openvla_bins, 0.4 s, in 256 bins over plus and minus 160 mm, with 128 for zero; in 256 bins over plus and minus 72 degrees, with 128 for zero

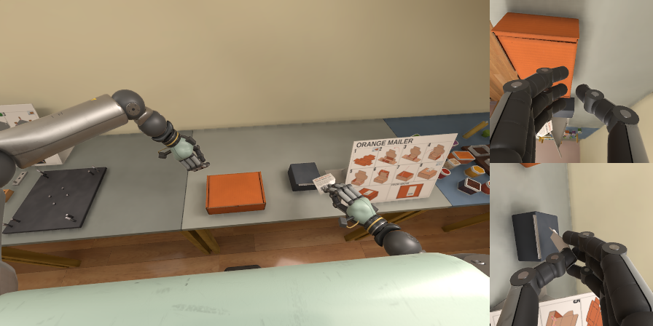R 312 96 640, -43 -53 73, -2 -80 -60, 0, tips 0 -5 142, 23 -1 144, 0 7 147, -23 -1 143. L -169 -3 701, 44 48 76, -10 -81 58, 10, tips 0 15 145, 23 -13 147, 0 -13 147, -23 -13 146. Base. Head -5 54. Camera 761, 0 -58 -81

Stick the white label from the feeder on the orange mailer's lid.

108 120 118 128 128 128 0 128 128 128 128 128 128 128 128 128 128 128 128 146 129 135 115 122 134 20 128 128 128 128 128 128 128 128 128 128 128 128 128 128 128 128 128
